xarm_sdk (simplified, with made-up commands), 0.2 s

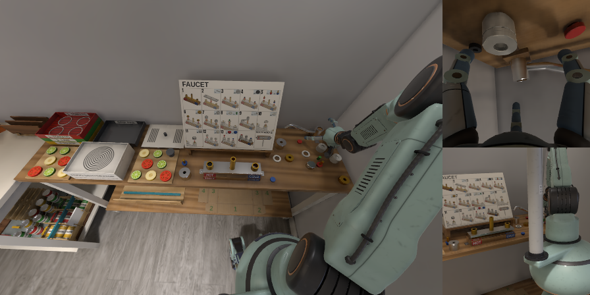R 484 -384 66, 67 -22 -71, 68 58 45, 142, tips 0 -82 147, 71 41 146, -71 41 146. Base. Camera 43 202 689, 56 -7 -82, -12 -99 0
arm.set_servo_cartesian([483.9, -384.2, 65.9, 147.6, 32.4, 111.7])
arm.set_gripper_position(850)
arm.move_thumb(0.0, -82.4, 146.5)
arm.move_index(71.0, 40.7, 146.2)
arm.move_middle(-71.4, 41.2, 146.5)
base.move(0.0, 0.0, 0.0)

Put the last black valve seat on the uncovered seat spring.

arm.set_servo_cartesian([496.4, -388.7, 62.0, 147.5, 32.5, 111.3])
arm.move_thumb(0.0, -82.3, 146.6)
arm.move_index(71.0, 40.6, 146.3)
arm.move_middle(-71.3, 41.2, 146.5)
base.move(-0.1, 0.0, 0.0)
